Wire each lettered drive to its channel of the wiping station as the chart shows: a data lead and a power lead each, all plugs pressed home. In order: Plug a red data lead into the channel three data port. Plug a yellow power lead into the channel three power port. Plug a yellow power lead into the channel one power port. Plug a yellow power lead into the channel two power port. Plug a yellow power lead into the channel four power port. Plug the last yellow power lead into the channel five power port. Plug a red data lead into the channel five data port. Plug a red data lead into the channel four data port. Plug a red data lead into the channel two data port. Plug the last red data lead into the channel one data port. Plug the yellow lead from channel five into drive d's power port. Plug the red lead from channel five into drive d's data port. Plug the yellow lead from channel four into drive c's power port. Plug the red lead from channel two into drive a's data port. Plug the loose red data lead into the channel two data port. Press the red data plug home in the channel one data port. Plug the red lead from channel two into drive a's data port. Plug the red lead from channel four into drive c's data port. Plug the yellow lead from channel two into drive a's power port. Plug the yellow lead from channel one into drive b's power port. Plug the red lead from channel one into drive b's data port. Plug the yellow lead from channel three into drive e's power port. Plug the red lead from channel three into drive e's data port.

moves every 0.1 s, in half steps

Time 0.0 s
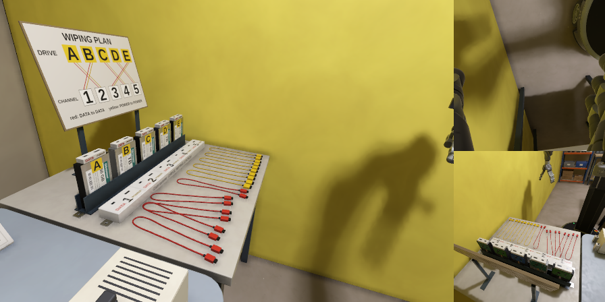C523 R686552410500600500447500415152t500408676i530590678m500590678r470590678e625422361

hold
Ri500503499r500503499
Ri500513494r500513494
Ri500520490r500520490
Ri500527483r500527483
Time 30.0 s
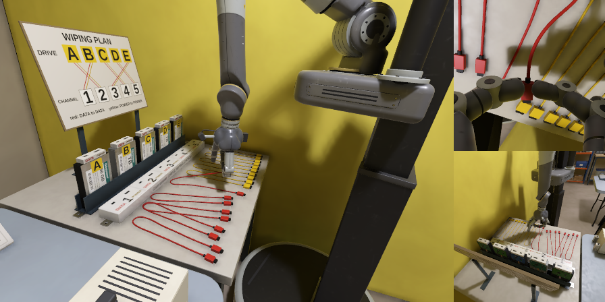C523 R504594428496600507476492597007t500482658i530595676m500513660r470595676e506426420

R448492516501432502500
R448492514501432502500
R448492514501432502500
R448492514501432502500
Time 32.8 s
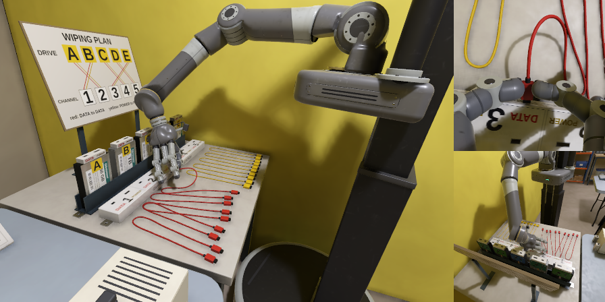C523 R461601438540588477487480403007t500482658i530595676m500513660r470595676e505473467

R481484507511512522500
R481484507511514523500
R483484507514514525500
R484482504513512523500
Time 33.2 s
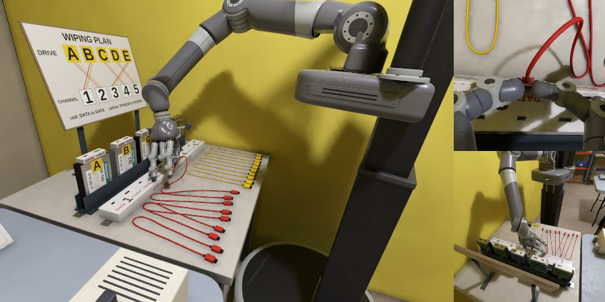C523 R456598439521596482479487403007t500482659i530595676m500513660r470595676e509462470

R488482502510510520500
R487482505507506512500
R481478507507502506500
R469480508509502501500
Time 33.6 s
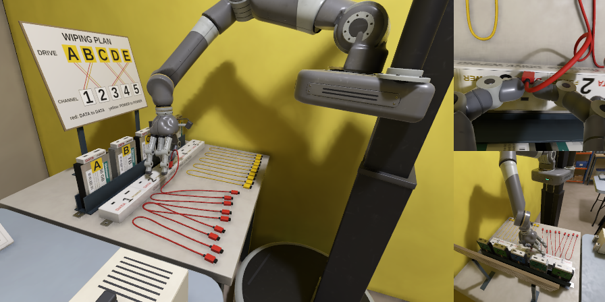C523 R452593441510599488475491404007t500482659i530595676m500513660r470595676e510454469

R455488511512504498500
R457494510512504498500
R469496510510504498500
R485496506506502500500
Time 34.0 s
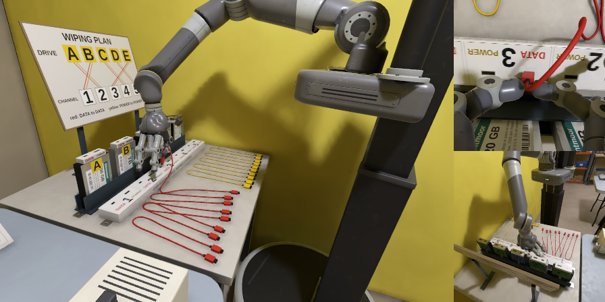C523 R444592443512599495473498404007t500482659i530595676m500513660r470595676e506455463

hold
hold
R500508500508496503500
R501514497513494506500
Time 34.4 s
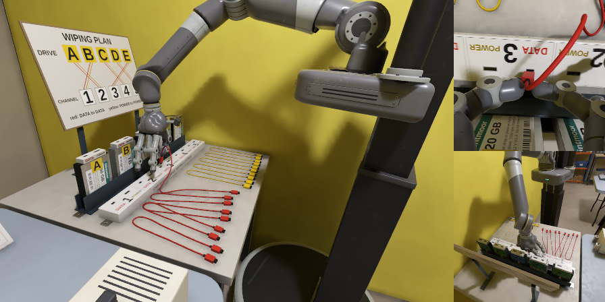C523 R443592444511599499473502404007t500482659i530595676m500513660r470595676e505455461

R500512494508498505500
R497508499503500503500
R499504503
hold
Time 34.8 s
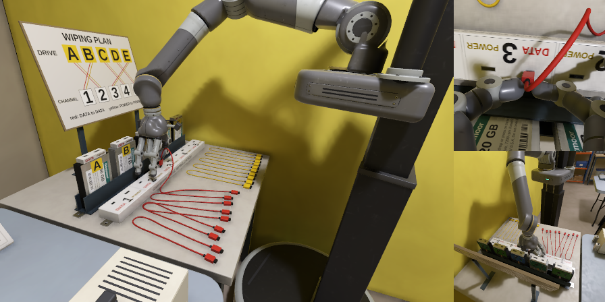C523 R443594443509600503474505404007t500482659i530595676m500512660r470595676e504454458

hold
R500500500
hold
R497502499
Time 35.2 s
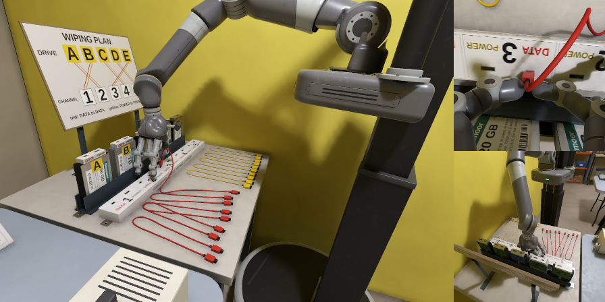C523 R443594443508600503474505404007t500482659i530595676m500512660r470595676e504455458

R497504499
R498506501
R500506500
R500508500
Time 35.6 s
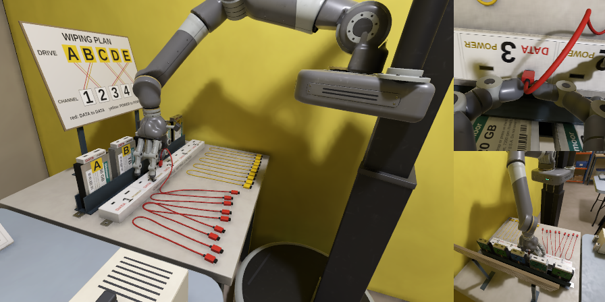C523 R442595443508600503474505404007t500482659i530595676m500512659r470595676e503455458

R502512499t500513492m500483491
R504514499
R505516496
R505518496
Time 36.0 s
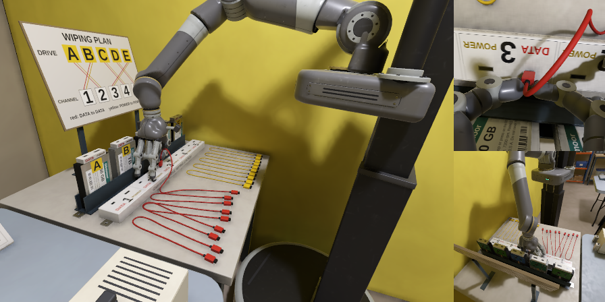C523 R442596443508600504474506404007t500482658i530595676m500513660r470595676e503456458

R505522496
hold
hold
hold
R503504497
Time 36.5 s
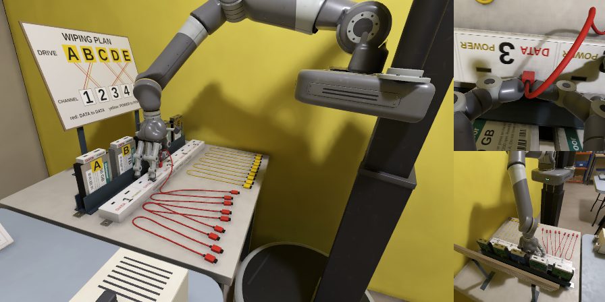C523 R442597443508600504474506404008t500482658i530595676m500513660r470595676e503457458

R501500497t500510495m500486493
R501500497t500503498m500495498
Rt500499500m500501500
Rt500498500m500502500
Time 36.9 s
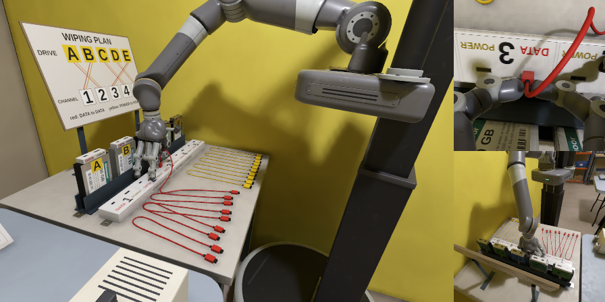C523 R442597443508600503474505404008t500482658i530595676m500512660r470595676e503457458

R502500499t500496500m500504500
Rm500504500
hold
Rt500500499i500507497m500503500r500507497
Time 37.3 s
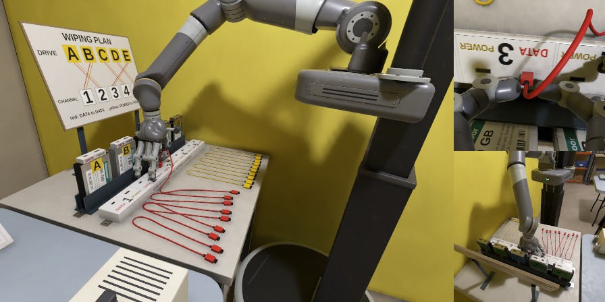C523 R442597443509600503474505404015t500478658i530595676m500516660r470595676e503457458

Rt500501500i500518490m500502500r500518490
Rt500501500i500520488r500520488
Ri500518488r500518488
Ri500513491r500513491
